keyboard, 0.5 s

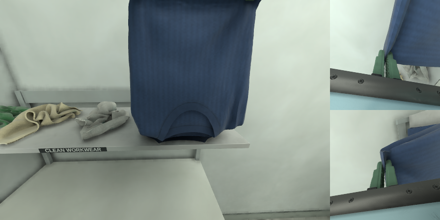R 181 -148 315, -3 40 92, 1 92 -40, 6. L -53 -149 304, -4 40 92, 2 92 -40, 6. Base. Head -3 20. Camera 1450, 0 35 94, 100 0 0

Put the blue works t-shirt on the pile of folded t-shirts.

R> a1 f34 w19 x6 L> a1 f34 w19 x6
